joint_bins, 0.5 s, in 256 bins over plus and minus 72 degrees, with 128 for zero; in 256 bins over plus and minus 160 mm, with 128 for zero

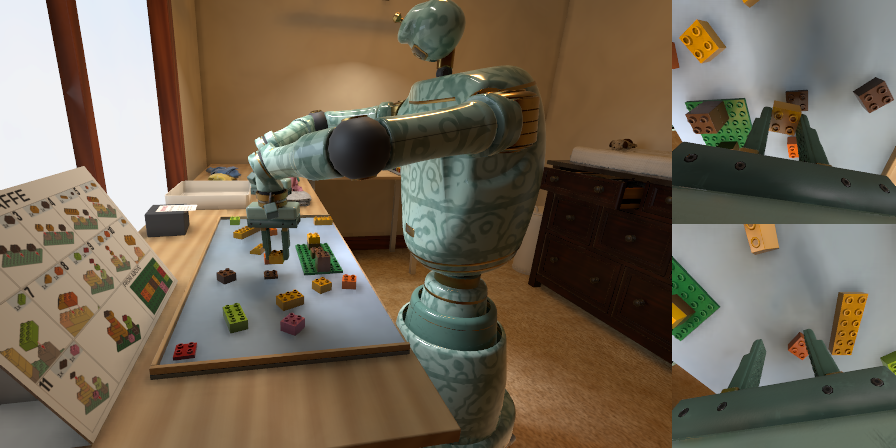R joints 97 39 -99 98 112 -94 19, 521 -188 75, -1 0 -100, 93 -36 -1, 48. L joints 95 22 -98 89 115 -93 -11, 512 72 63, -6 -4 -100, 96 -27 -5, 30. Torso joints 237. Base. Camera 526 848 377, -18 -94 -30, -98 18 3

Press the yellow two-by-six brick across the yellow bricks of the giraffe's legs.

123 121 132 88 130 131 114 112 132 118 123 149 125 138 178 48 128 128 128 128
